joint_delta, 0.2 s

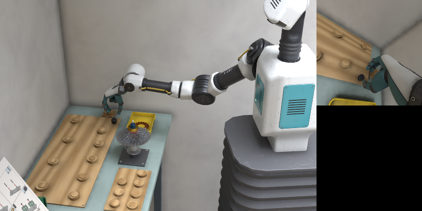R joints 32 33 59 21 -57 12, 556 -551 66, 0 1 -100, 90 -44 -1, 34, tips 15 22 124, 24 71 125, 6 71 125, -10 40 66, -21 39 59. Torso joints 366. Base. Camera 495 1291 1208, -6 -85 -52, -100 7 0

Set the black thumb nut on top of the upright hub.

R506486458489540489499t500500500i500500500m500500500r500499500l500500500
